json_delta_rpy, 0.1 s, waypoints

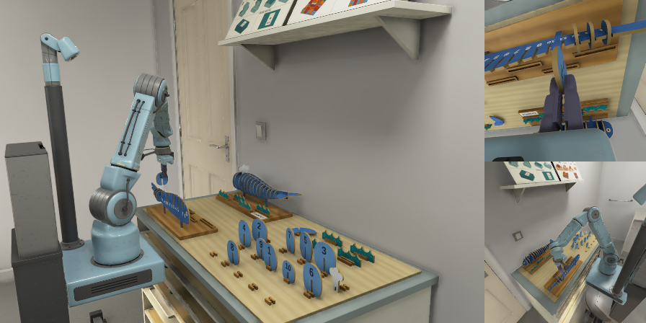R 347 346 994, 0 -1 -100, 4 100 -1, 4. Base. Camera -175 -1259 1362, 48 85 -19, 87 -50 -2

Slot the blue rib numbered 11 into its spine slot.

{"arm": {"position": {"x": 0.0, "y": 2.6, "z": -12.8}, "rotation": {"roll": 0.1, "pitch": 0.0, "yaw": 1.7}, "grip": 0.00}}
